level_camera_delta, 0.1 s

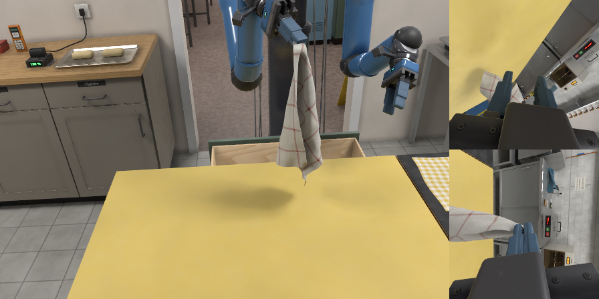R 147 297 899, 43 41 -81, 18 -91 -36, 3. L 419 522 977, -35 56 -75, 26 -71 -65, 34. Base. Camera 1547, -4 54 84, 100 7 0

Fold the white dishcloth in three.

R500500500500500500502 B500500500
